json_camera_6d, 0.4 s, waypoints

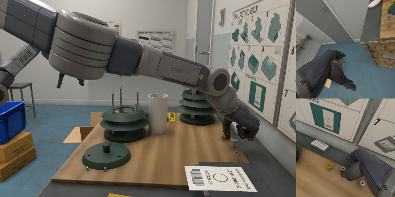R 260 109 658, 0 79 62, 100 0 -1, 15, tips 15 26 125, 15 69 125, 6 43 74, -10 40 66, -21 39 60. L -382 -69 1097, 0 97 25, -79 15 -60, 96, tips 15 12 123, 21 -106 124, 4 -106 125, -13 -107 122, -28 -104 102. Base. Camera 321, 0 -97 -25
{"right": {"position": [0.260, 0.109, 0.658], "rotation": [0.008, -0.616, 0.787, 1.000, 0.001, -0.009], "gripper": 0.015, "thumb": [0.015, 0.026, 0.125], "index": [0.015, 0.069, 0.125], "middle": [0.006, 0.043, 0.074], "ring": [-0.010, 0.040, 0.066], "little": [-0.021, 0.039, 0.060]}, "left": {"position": [-0.382, -0.069, 1.097], "rotation": [0.619, 0.193, -0.761, -0.786, 0.151, -0.600], "gripper": 0.096, "thumb": [0.015, 0.012, 0.123], "index": [0.021, -0.106, 0.124], "middle": [0.004, -0.106, 0.125], "ring": [-0.013, -0.107, 0.122], "little": [-0.028, -0.104, 0.102]}, "base": [0.000, 0.000, 0.000]}

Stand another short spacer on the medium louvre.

{"right": {"position": [0.259, 0.129, 0.664], "rotation": [0.013, -0.620, 0.784, 1.000, 0.003, -0.014], "gripper": 0.016, "thumb": [0.015, 0.026, 0.125], "index": [0.016, 0.068, 0.126], "middle": [0.006, 0.044, 0.074], "ring": [-0.010, 0.040, 0.066], "little": [-0.021, 0.039, 0.059]}, "left": {"position": [-0.382, -0.069, 1.097], "rotation": [0.619, 0.192, -0.762, -0.786, 0.152, -0.600], "gripper": 0.096, "thumb": [0.015, 0.012, 0.123], "index": [0.021, -0.106, 0.124], "middle": [0.004, -0.106, 0.125], "ring": [-0.013, -0.107, 0.122], "little": [-0.028, -0.104, 0.102]}, "base": [0.000, 0.000, 0.000]}
